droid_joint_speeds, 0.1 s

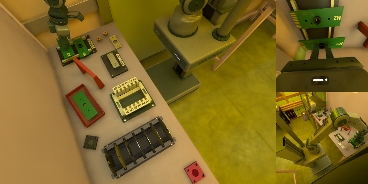R joints 22 37 6 93 8 28 -26, 671 -171 934, 39 0 -92, -3 100 -1, 21. Torso joints 507. Base. Camera 546 428 1440, -15 -35 -93, -88 47 -4

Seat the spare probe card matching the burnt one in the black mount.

[-0.02, -0.48, 0.03, 0.80, 0.05, -0.36, 0.06, 1.00, 0.000, 0.000, 0.000, 0.00]
